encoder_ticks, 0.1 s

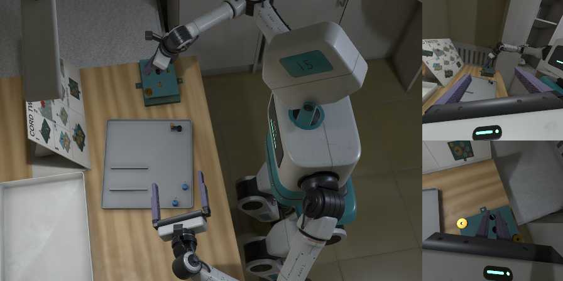R joints 60 76 -62 111 -120 75 57, 509 -437 72, 44 -18 -88, -36 -93 1, 17. L joints 31 45 -14 105 -53 72 -37, 438 108 259, 2 -99 -10, -94 -6 33, 128. Torso joints 308. Base. Camera 491 847 1814, -9 -49 -87, -99 10 5
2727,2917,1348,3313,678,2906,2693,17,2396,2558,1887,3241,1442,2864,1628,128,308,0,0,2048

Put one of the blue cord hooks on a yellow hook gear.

2727,2917,1348,3312,680,2906,2692,0,2396,2557,1886,3241,1442,2864,1628,128,308,0,0,2048
